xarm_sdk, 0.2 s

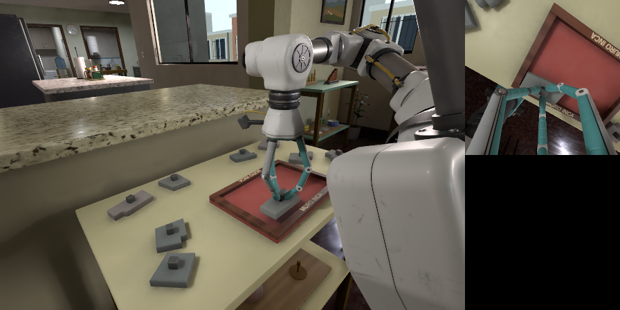R 391 -71 806, 0 -1 -100, 15 -99 1, 13, tips 0 -10 198, 12 7 199, -12 7 199. Base. Camera 82 280 1104, 75 -53 -39, -59 -80 -4
arm.set_servo_cartesian([390.5, -71.1, 806.4, 179.6, 0.2, 8.5])
arm.set_gripper_position(61)
arm.move_thumb(0.0, -10.3, 198.4)
arm.move_index(11.8, 6.7, 199.0)
arm.move_middle(-12.3, 7.2, 198.9)
base.move(0.0, 0.0, 0.0)

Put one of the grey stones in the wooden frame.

arm.set_servo_cartesian([390.3, -70.3, 803.0, 179.6, 0.4, 8.5])
arm.set_gripper_position(0)
arm.move_thumb(0.0, 1.1, 194.3)
arm.move_index(-6.0, -1.6, 192.0)
arm.move_middle(5.5, -1.2, 191.9)
base.move(0.1, 0.1, 0.0)
